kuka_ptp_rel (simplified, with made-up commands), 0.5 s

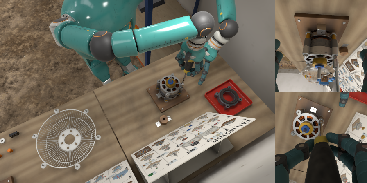R joints 141 34 -87 63 116 -97 50, 548 21 254, 0 0 -100, 99 16 0, 15, tips 0 -16 145, 12 15 146, -12 16 146. L joints 119 70 -90 92 -45 65 23, 527 108 133, -13 -56 -82, 97 -24 1, 126, tips 0 75 146, 12 -74 147, -12 -74 147. Torso joints 387. Base. Camera 762 -419 930, -36 30 -88, 68 73 -3

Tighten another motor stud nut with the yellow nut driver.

R: PTP_REL {A1 -2.93, A2 -1.55, A3 5.74, A4 -2.17, A5 -4.71, A6 -3.02, A7 -64.11}
R: GRIP(0.5)
L: PTP_REL {A1 -0.09, A2 -0.04, A3 -0.02, A4 -0.03, A5 0.00, A6 -0.04, A7 -0.05}
